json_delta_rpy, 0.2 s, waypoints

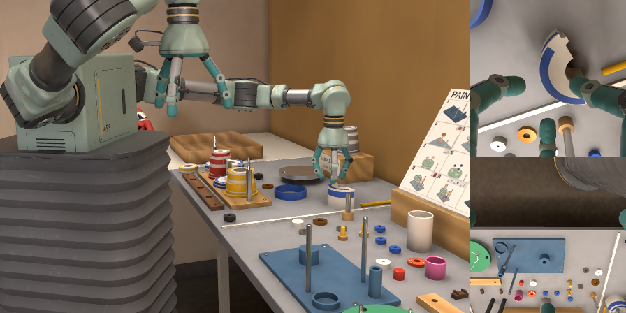R 342 -171 370, 0 0 -100, 0 100 0, 142, tips 0 -82 147, 71 41 147, -71 41 147. L 604 386 95, -1 0 -100, 80 60 -1, 50, tips 0 33 146, 29 -17 146, -29 -16 146. Base. Camera 646 -1087 473, -22 95 -21, 98 22 -2

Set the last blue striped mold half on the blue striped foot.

{"right": {"position": {"x": -0.4, "y": 0.1, "z": 0.1}, "index": {"index_x": -0.1, "index_y": 0.0, "index_z": 0.0}}, "left": {"position": {"x": 8.2, "y": -1.0, "z": -3.2}, "rotation": {"roll": 0.3, "pitch": -0.3, "yaw": 3.4}, "thumb": {"thumb_x": 0.0, "thumb_y": 0.2, "thumb_z": 0.1}, "index": {"index_x": 0.4, "index_y": -0.1, "index_z": 0.1}, "middle": {"middle_x": -0.7, "middle_y": -0.5, "middle_z": -0.1}}, "base": {"forward": 0.0, "left": -0.2, "turn_left": 0.0}}
